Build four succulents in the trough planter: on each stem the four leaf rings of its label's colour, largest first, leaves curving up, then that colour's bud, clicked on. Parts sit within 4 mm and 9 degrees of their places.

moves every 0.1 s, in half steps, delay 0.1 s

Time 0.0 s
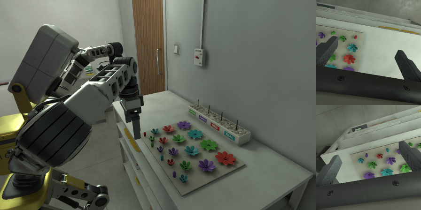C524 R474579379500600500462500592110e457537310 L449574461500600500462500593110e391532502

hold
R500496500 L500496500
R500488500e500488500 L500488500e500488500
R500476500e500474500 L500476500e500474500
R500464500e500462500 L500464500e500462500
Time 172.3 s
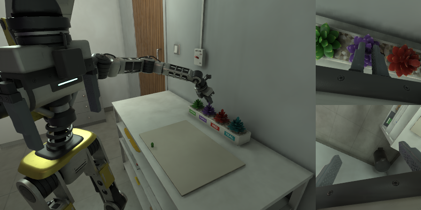C524 R462535312500600500539500592110e401492276 L579610498548584525547500412014e484546494

L500510500
L500512500
L500512500
L500516500
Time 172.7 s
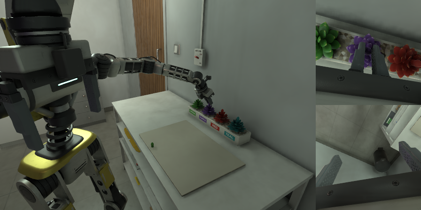C524 R462535312500600500539500592110e401492276 L579612498548584525547500412014e484546494

L500518500
L498522499
L500528500
L500528500
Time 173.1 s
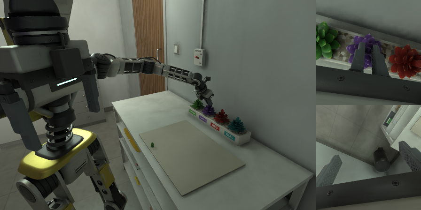C524 R461534312500600500539500592110e401492276 L579613498550583526547499412014e484547493

hold
hold
hold
L500514500
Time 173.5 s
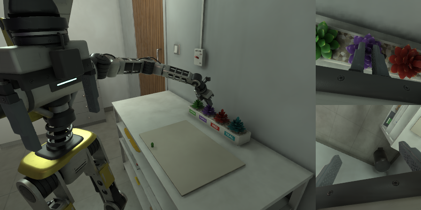C524 R461535312500600500539500592110e401492276 L579613498550583526547499412014e484547493

L500504500
L501498498
L501496498
hold
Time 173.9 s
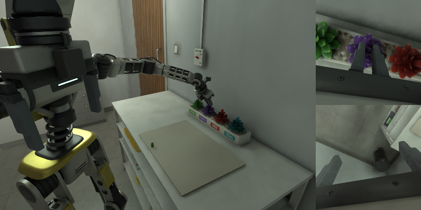C524 R462535313500600500539500592110e401492276 L579614498548584525547500412014e484547493

hold
L500496500500500500512
hold
hold
hold
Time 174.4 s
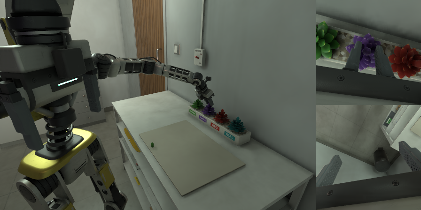C524 R462534312500600500539500592110e400492276 L580613498548584525547500412026e484547493

L500488500
L499468498
L495462482500498500500
L486476453500494500500
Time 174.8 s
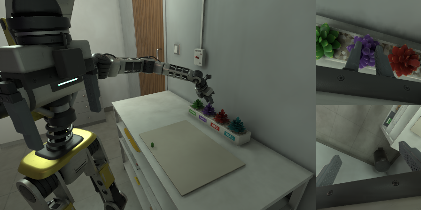C524 R462534312500600500539500592110e401492276 L579608496548584526547500412026e483545495

L472500430500490500500
L456526419500488500500
L439538421499488502500
L428538424499490502500
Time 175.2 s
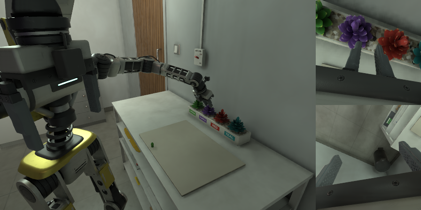C524 R462535312500600500539500592110e401492276 L570611480546584529554500416026e483546495

L417532432500490500500
L412528436500490500500
L408524442500490500500
L405522445499492502500
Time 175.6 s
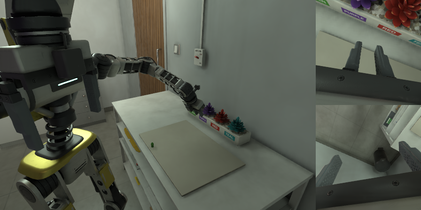C524 R462535312500600500539500592110e401492276 L552617466544584533560500420026e480547497

L403520446499492502500e498502501
L402518448500492500500e501506498
L402516450500492500500e504512495
L399516451499490502500
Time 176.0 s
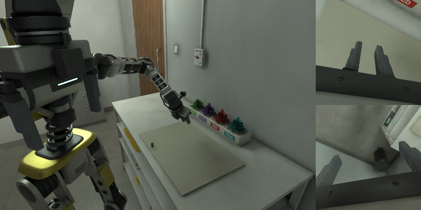C524 R462535312500600500539500592110e401492276 L533620456542584535564500423026e480547497

L399516451499490502500
L399516451500490500500
L399516453500490500500
L399516453500490500500
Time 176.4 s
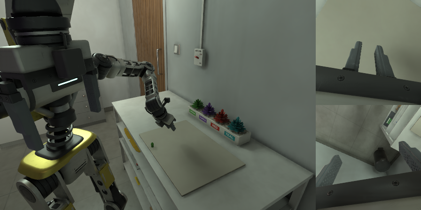C524 R462534312500600500539500592110e401492276 L509624445539584538570500428026e482556492

L405514455499492502500
L414512458499492502500
L434516467500494500500
L458522480502496501500e505534468
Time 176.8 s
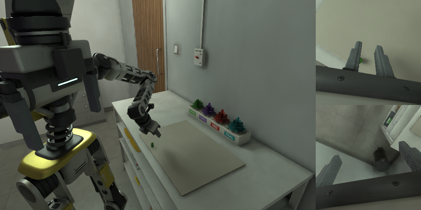C524 R462534312500600500539500592110e401492276 L492626437537584539573500432026e484565486

L480520490e505516483
L493510496
hold
hold
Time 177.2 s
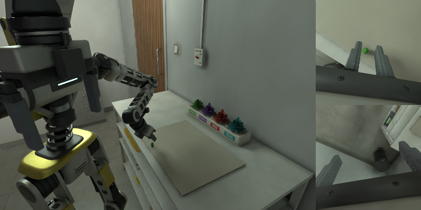C524 R462535312500600500539500592110e401492276 L488629435537584541574500433026e485570481

hold
L499516502
L499534502
L500540500
L502534501
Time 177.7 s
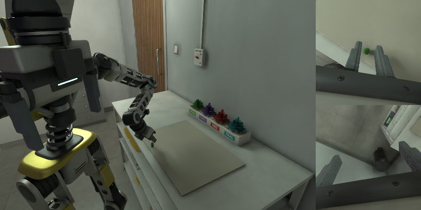C524 R462535312500600500539500592110e401492276 L488633435536584541574500433026e484571481

L500522500
L500510500
L500504500
hold
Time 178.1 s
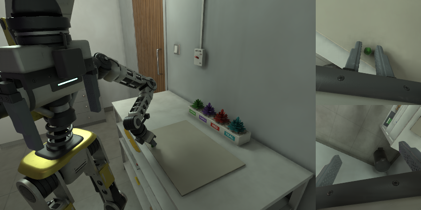C524 R462535312500600500539500592110e400492276 L488638435537584541574500433026e483572480

hold
L500500500500498500474
hold
hold
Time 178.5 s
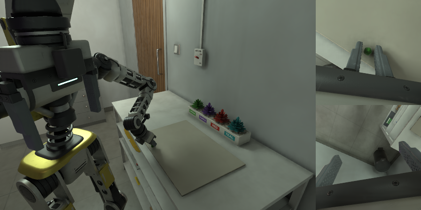C524 R462535312500600500539500592110e400492276 L488638435536584541574500433014e483573480

hold
L501498502
L509490511498502499500
L522480525498504499500
L543476547500506500500
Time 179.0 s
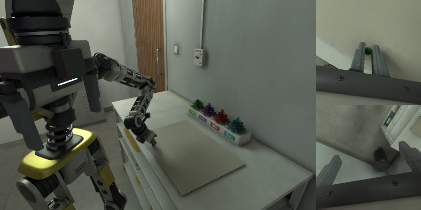C524 R462535312500600500539500592110e401492276 L489637437537584540574500433014e483571482

L561474566500508500500
L568474577500508500500
L569472579500508500500
L571472580500508500500
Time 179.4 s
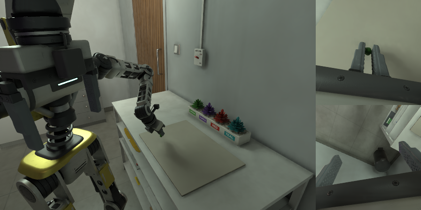C524 R462535312500600500539500592110e401492276 L502631451539584538570500429014e479557494

L572472578500508500500
L570474577500510500500
L569474579501510498500
L569472579501508498500
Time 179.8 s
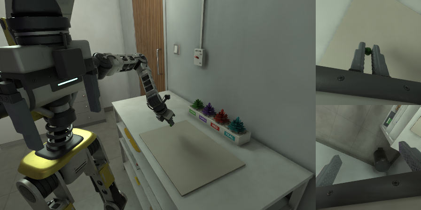C524 R462535312500600500539500592110e401492276 L517626468541584535565500424014e471543504

L570472577500508500500
L570474577500508500500
L570472577500510500500
L568472579500510500500
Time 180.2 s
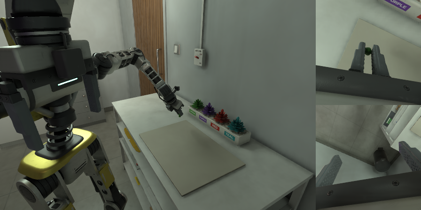C524 R462535312500600500539500592110e401492276 L532620485543584533561500420014e465534507

L569472579500508500500
L569474579501508498500
L570474577501510498500
L568472577500510500500
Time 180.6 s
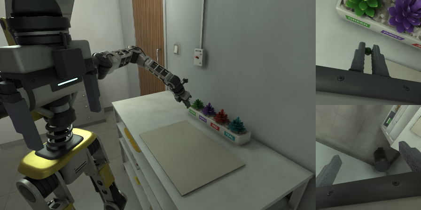C524 R462535312500600500539500592110e401492276 L549613504546584529555500416014e464532508

L567474574500508500500
L561476566502508501500
L551482557502508501500
L533496538
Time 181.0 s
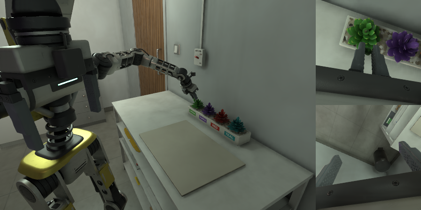C524 R462535312500600500539500592110e400492276 L561609517547584527550500413014e467535506

L519510522
L508510508502502499500
hold
L498502499500500500500
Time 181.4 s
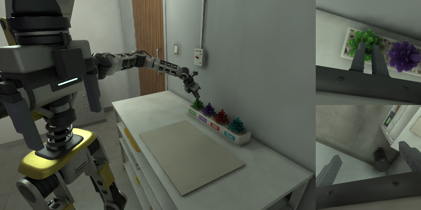C524 R462535312500600500539500592110e400492276 L564610521548584526548500412014e471538504

hold
hold
L507500504
L514500508
L516500509
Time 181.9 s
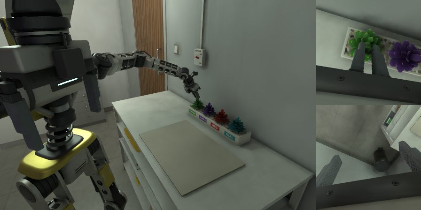C524 R462535312500600500539500592110e401492276 L565610521548584526549500413014e472539504

L512500508
L507500504
L504500501
L502504501
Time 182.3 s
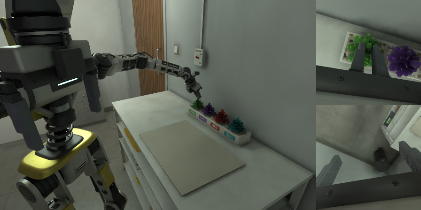C524 R462535312500600500539500592110e401492276 L567610523547584526549500413014e473541503

L500510500
L500512500
L500512500
L500516500
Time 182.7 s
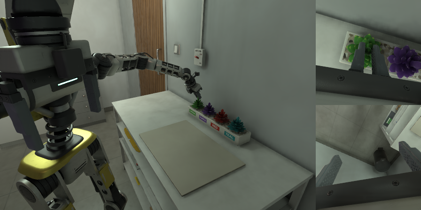C524 R462535312500600500539500592110e401492276 L568612523548584526549500413014e474541502

L500518500
L500520500
L500526500
hold
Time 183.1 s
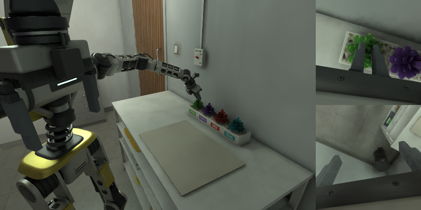C524 R461534312500600500539500592110e401491276 L568613523549583527549500413014e474542502

hold
L500526500
hold
L500524500
L500514500
L500504500
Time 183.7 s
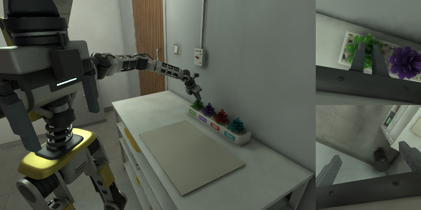C524 R461535312500600500539500592110e400492276 L568613523549583527549499413014e474542502

L500498500
L500496500
hold
hold
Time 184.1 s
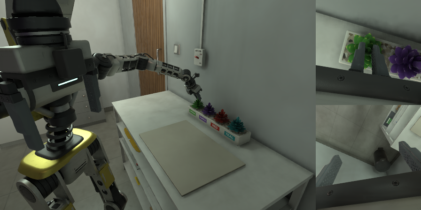C524 R462535313500600500539500592110e401492276 L568613523547584526549500413014e474542502

L500494500500500500512
hold
hold
L500502500
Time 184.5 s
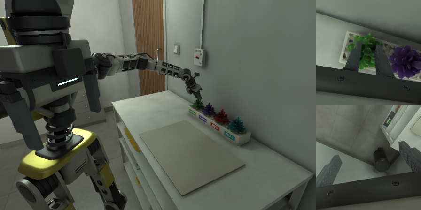C524 R462534312500600500539500592110e401492276 L568612523548584526549500413026e474542502

L500492500
L500472500
L500448500
L500432500
L500434500500500500540
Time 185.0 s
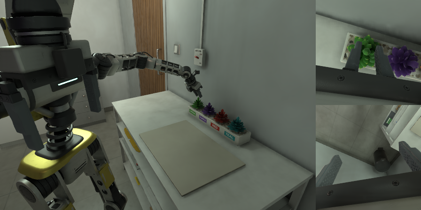C524 R462534312500600500539500592110e401492276 L568607523548584526549500413026e473540503

L500448500500500500540
L500468500500500500540
L500488500500500500540
L500498500500500500540
